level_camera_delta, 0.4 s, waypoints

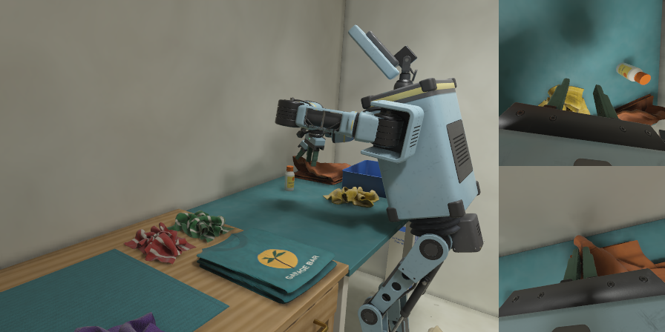R 287 466 2147, -46 80 38, 63 -1 78, 6. L 285 387 1692, -8 99 13, -26 -15 95, 46. Base. Camera 1381, 0 24 97, 100 -2 0

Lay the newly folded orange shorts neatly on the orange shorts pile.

R496522497499500498501 L500500500 B500500500
